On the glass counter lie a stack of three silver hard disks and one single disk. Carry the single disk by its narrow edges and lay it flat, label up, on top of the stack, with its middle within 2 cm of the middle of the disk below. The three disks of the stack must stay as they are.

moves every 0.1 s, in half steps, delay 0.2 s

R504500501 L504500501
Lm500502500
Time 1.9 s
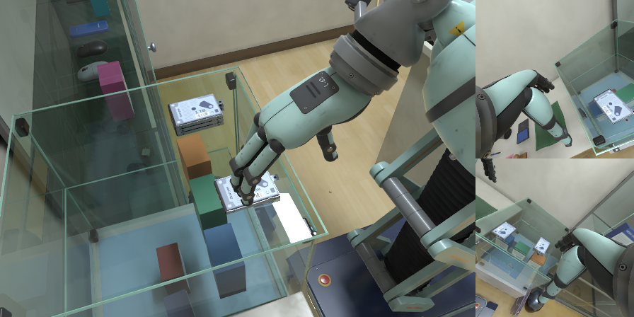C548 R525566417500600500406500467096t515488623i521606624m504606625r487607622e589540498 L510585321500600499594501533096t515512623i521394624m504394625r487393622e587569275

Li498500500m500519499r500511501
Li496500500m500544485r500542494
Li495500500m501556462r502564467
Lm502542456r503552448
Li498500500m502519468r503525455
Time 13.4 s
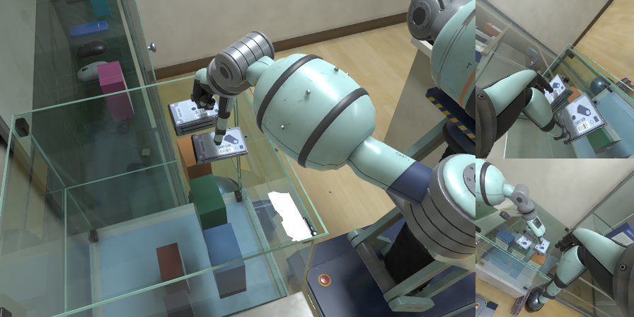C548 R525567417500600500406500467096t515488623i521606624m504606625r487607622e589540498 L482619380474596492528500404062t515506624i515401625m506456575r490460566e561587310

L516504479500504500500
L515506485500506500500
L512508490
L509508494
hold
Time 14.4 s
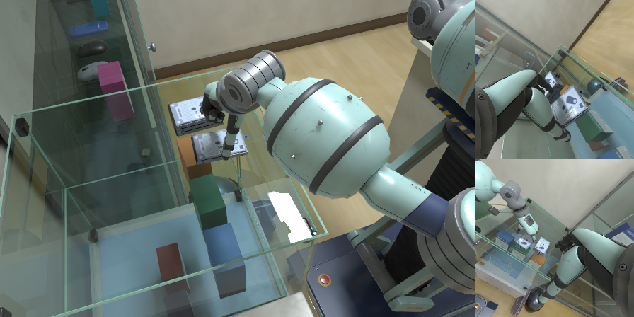C548 R525566417500600500406500467096t515488623i521606624m504606625r487607622e589540498 L486622374473596494523501403063t515506624i515401625m506456575r490460566e563590301

L504504501
L502508502498498500500e493506517
L502510502e495506513
L502508502
L504510501
L504510501
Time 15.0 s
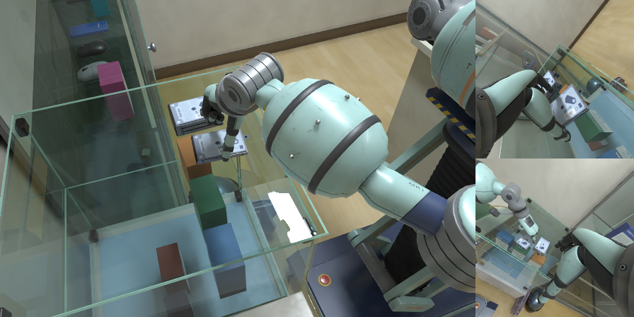C548 R525566417500600500406500467096t515488623i521606624m504606625r487607622e589540498 L486624374473596493524500403063t515506624i515401625m506456575r490460566e563589301

L504510501
L504510501
L504510501
L504510501
L504510501
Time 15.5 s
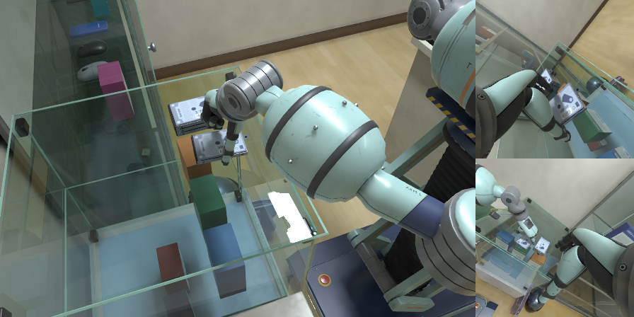C548 R525567417500600500406500467096t515488623i521606624m504606625r487607622e589540498 L485627374473596493524500403063t515506624i515401625m506456575r490460566e563591301

L504510501
L504510501
L504510501
L504508501
L504504501
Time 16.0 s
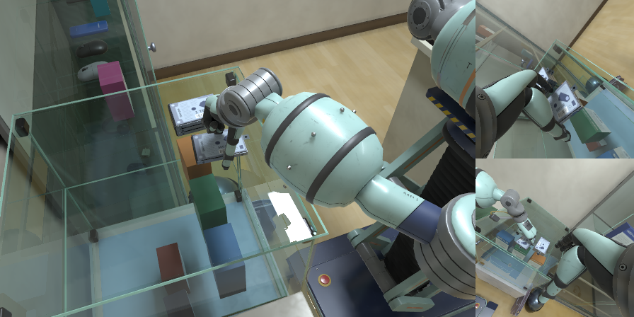C548 R525566417500600500406500467096t515488623i521606624m504606625r487607622e589540498 L485630374473596493524500403063t515506624i515401625m506456575r490460566e563593301

L504504501
L504506501
R502500500 L504500501
hold
Li501500501
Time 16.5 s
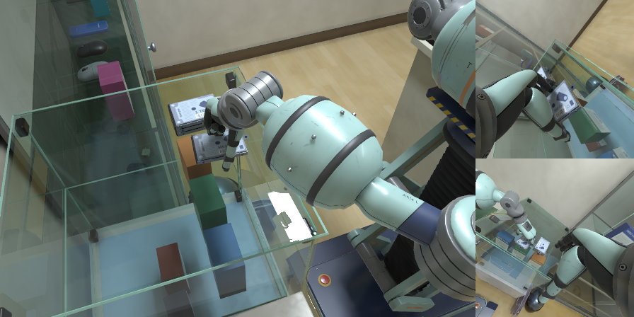C548 R525566417500600500406500467096t515488623i521606624m504606625r487607622e589540498 L486631375473596493524500403063t514506624i515401625m506456575r490460566e563594301

hold
hold
hold
L504502501t501498501i500499500
L504504501t500493501i500504501m500500498r500499499
Lt500489502i500508502m500500497r500500497
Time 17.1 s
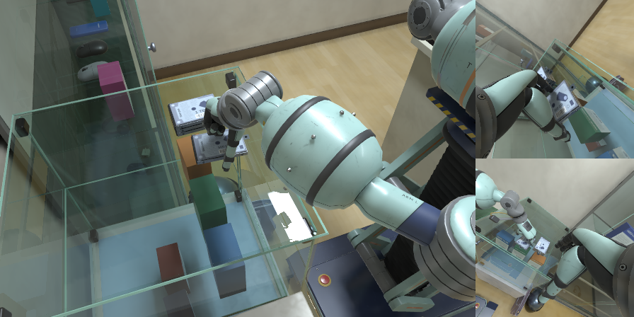C548 R525567417500600500406500467096t515488623i521606624m504606625r487607622e589540498 L486631375473596493524500403063t515506624i515400626m506456575r490460566e563594301

Lt501487502i501510502m500500497
Lt502488502m500500497r500500497
Lt502492501i501506501m500500497r500500497
Lm500500497r500500497
Lt502498500i500502500m500500497r500500497
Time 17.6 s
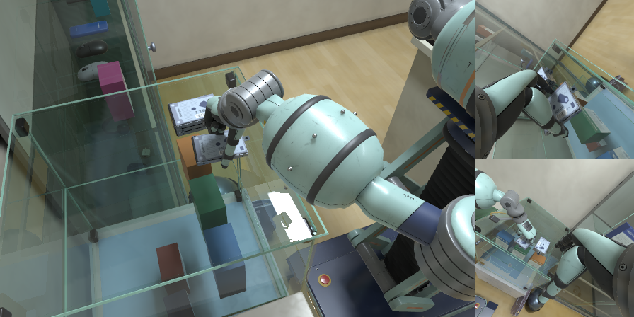C548 R525567417500600500406500467096t515488623i521606624m504606625r487607622e589540498 L486630375473596493524500403053t513499626i515406627m506456571r490460563e563593301

Lt502500500i500499500m500500497r500499497
Lt502502500i500498500m500500497
Lt502498500i501501500r500499499
Lt502495501i500505501r500499499
Lt503488500i501511501m500499499
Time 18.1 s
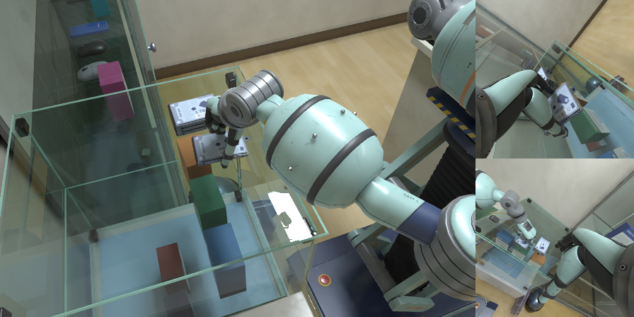C548 R525567417500600500406500467096t515488623i521606624m504606625r487607622e589540498 L486630375473596493524500403053t513499625i515405627m506456566r490459558e563593301

Lt503480500i501518501m500499499r500499499
L502506498t502480500i501517501m500499498r500499499
Lt502481500r500499499
Lr500499499
Lm500500499
hold
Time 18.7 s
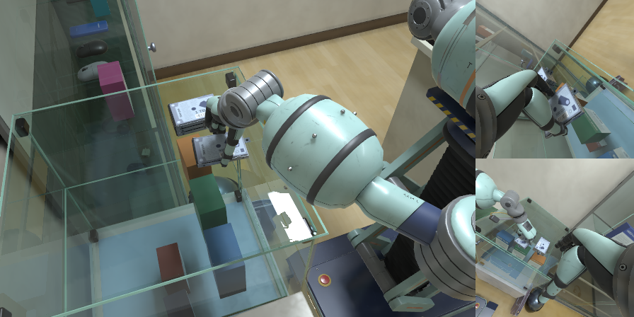C548 R525567417500600500406500467096t515488623i521606624m504606625r487607622e589540498 L486630375473596493524500403047t513496625i515413628m506455564r490457557e563593301

hold
L502500498
L502494498
L502486498
L504474501
L504462503
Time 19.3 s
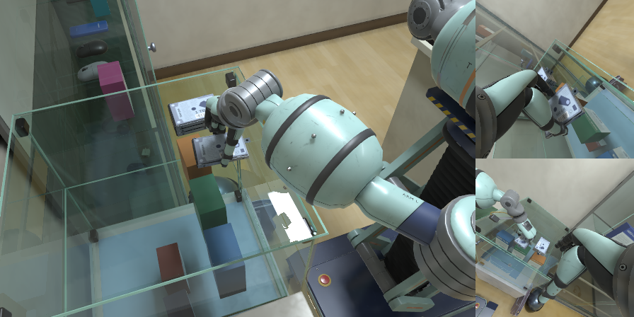C548 R525567417500600500406500467096t515488623i521606624m504606625r487607622e589540498 L486630374473596493524500403047t514496625i515414628m506455563r490457556e563593301

L503456505
L497456514500498500500
L489458526
L477474547500496500500e482484574
L470490560500494500500e481480590
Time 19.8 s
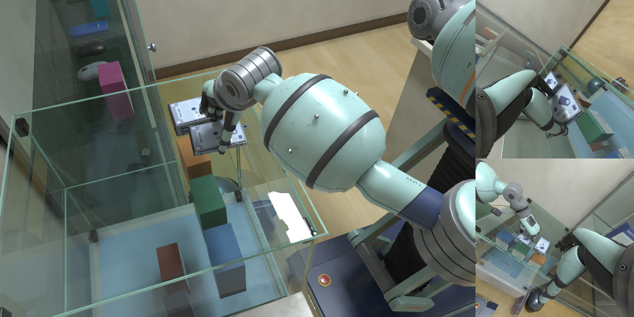C548 R525567417500600500406500467096t515488623i521606624m504606625r487607622e589540498 L484621376473596493525500403047t514496625i515414628m506455563r490457556e563589303

L470500561500492502500e480492594
R504498503 L473500556500492502500e484506593
L479504547500494502500e485514589
L485502538500494500500e493514580
L488502530500494502500e495512570
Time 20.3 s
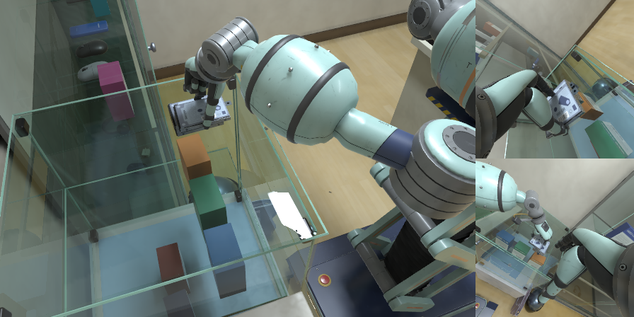C548 R525567417500600500406500467096t515488623i521606624m504606625r487607622e589540498 L476619390474596492530500405047t514496625i515414628m506455563r490457556e559584321

L494500523500496502500
L500498512
hold
Lt500480500i501511500
hold
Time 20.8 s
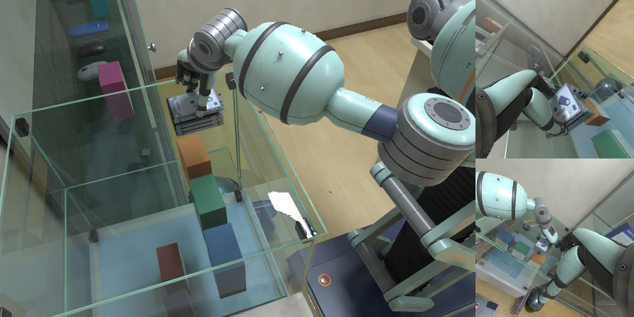C548 R525567417500600500406500467096t515488623i521606624m504606625r487607622e589540498 L472620396474596491533499406047t514496625i515414628m506455563r490457556e559584333

L508498500500498500500
hold
L508500501
L508504501500498500500
L507508503
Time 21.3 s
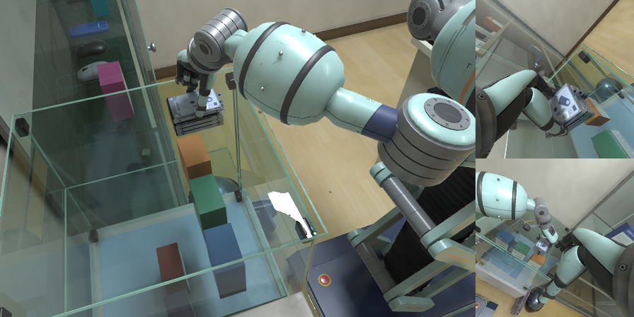C548 R525567417500600500406500467096t515488623i521606624m504606625r487607622e589540498 L472620396475596491533500406047t513496625i516414628m506455563r490457556e559584333

L507510503500498502500
L506508501
L506504499t502480500i500511500
L508502500
L510504500
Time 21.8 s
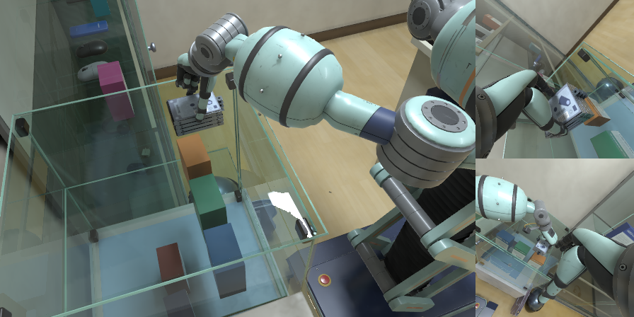C548 R525567417500600500406500467096t515488623i521606624m504606625r487607622e589540498 L472622397474596490535500406047t513496625i516414628m506455563r490457556e559586333

L508504500
L508496500
hold
hold
hold
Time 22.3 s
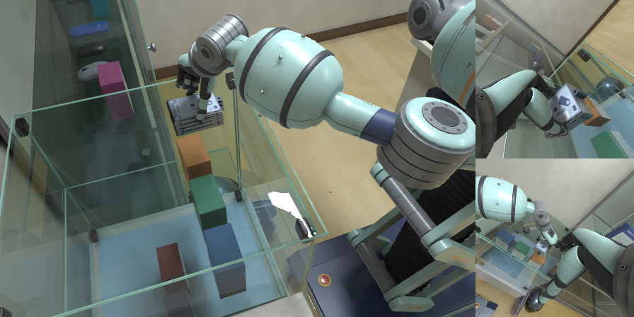C548 R525567417500600500406500467096t515488623i521606624m504606625r487607622e589540498 L472622397474596490535500406047t514496625i515414628m506455563r490457556e558586333

L508498500
hold
L506500499500500500500t500490500i500505500
Lt499500500i500499500
L508498500t500501500
L508498500
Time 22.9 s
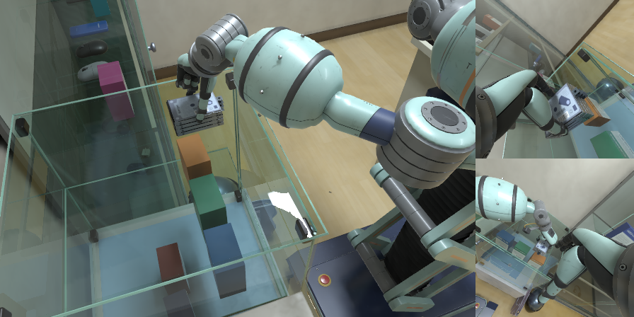C548 R525567417500600500406500467096t515488623i521606624m504606625r487607622e589540498 L472623397474596490535500406048t514497625i515414628m506455563r490457556e558586333

Lt500500501i500499500
Li500498500
Lt500503500i500496499
Li500497500
hold
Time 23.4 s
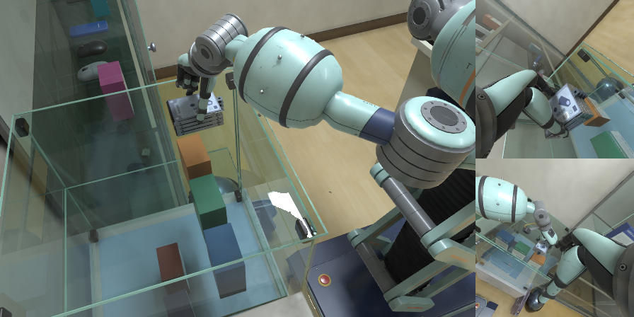C548 R525567417500600500406500467096t515488623i521606624m504606625r487607622e589540498 L472623397474596490535500406051t513500626i515412628m506455563r490457556e558586334

Lt501503500i500495499m500501502r500501502
Lt501506499i500490498m500501506r500501505
Lt501507498i500489497r500501505
Li500491498m500500506r500501505
Lt501504499i500495499m500500506r500501504
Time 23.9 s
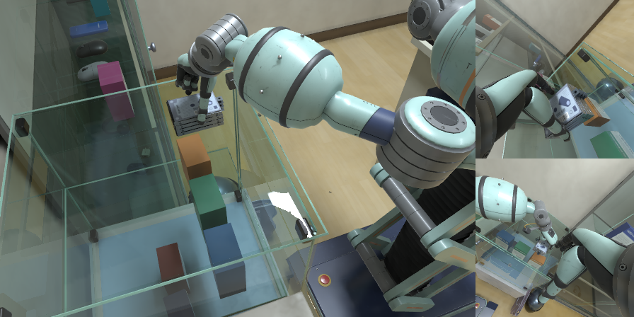C548 R525567417500600500406500467096t515488623i521606624m504606625r487607622e589540498 L472623397474596490535500406061t514506625i515404627m506456566r490458559e558586334

Lr500502504
Li500497499m500500503
hold
Li500499500m500500501r500500501
hold
hold
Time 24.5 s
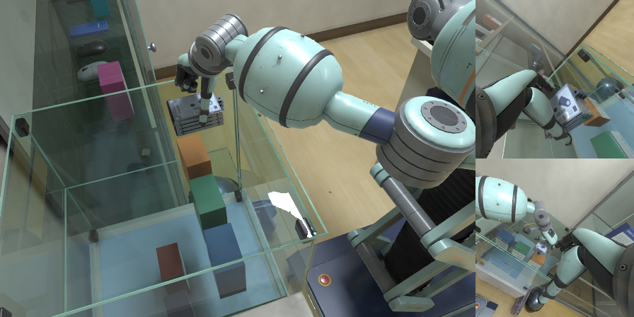C548 R525567417500600500406500467096t515488623i521606624m504606625r487607622e589540498 L472623397474596490535500406070t515511624i515396624m506456574r490460566e558586334

hold
Li500499500
L508494500t500501499i500498499
L508484500
L511470498
L517458495t500501500
L526450491
R504500501 L537440487
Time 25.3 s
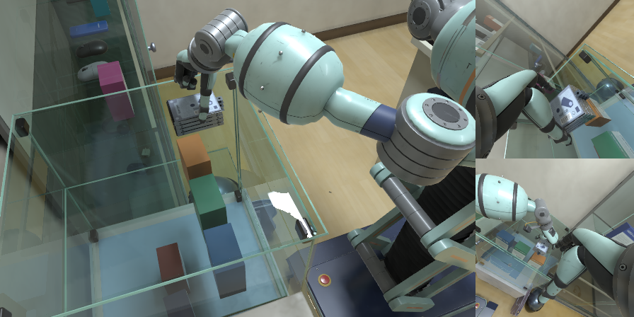C548 R525567417500600500406500467096t515488623i521606624m504606625r487607622e589540498 L472620397474596490535500406071t515511623i515395624m506456574r490460566e559585334

L550438483
L563440477e512470447
L570450475e516470440
L568458476e518472446
L561468479e514480458
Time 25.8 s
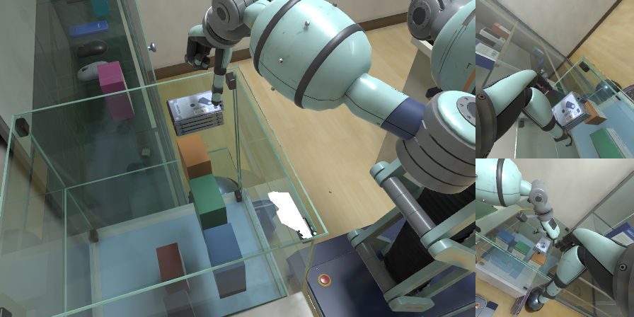C548 R525567417500600500406500467096t515488623i521606624m504606625r487607622e589540498 L481605393474596490535500406072t515512623i515395624m506456574r490460566e561576323

L550476483
L535484488
hold
hold
hold
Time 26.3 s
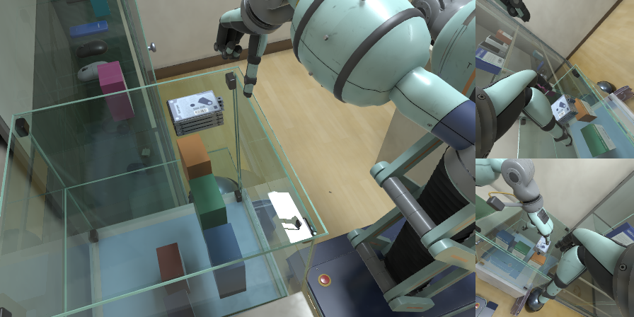C548 R525567417500600500406500467096t515488623i521606624m504606625r487607622e589540498 L495598388474596490535500406072t515512623i515395624m506456574r490460566e567568310

hold
hold
hold
hold
L504498501
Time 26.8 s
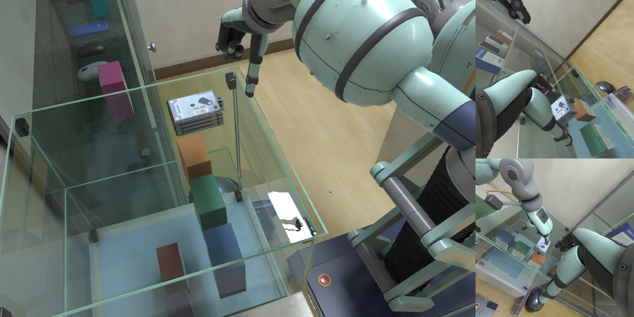C548 R525567417500600500406500467096t515488623i521606624m504606625r487607622e589540498 L495598388474596490535500406072t515512623i515395624m506456574r490460566e567568310

hold
hold
hold
hold
hold
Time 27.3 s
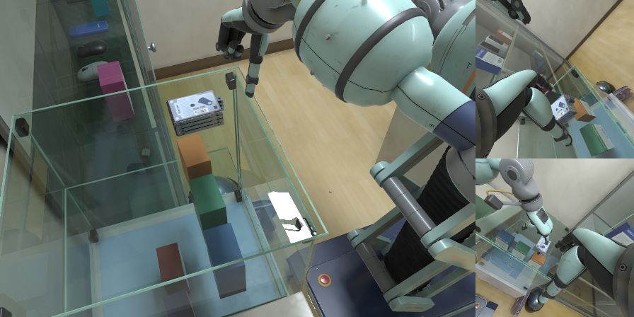C548 R525567417500600500406500467096t515488623i521606624m504606625r487607622e589540498 L495598388474596490535500406072t515512623i515395624m506456574r490460566e567568310

hold
hold
hold
hold
hold
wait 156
done
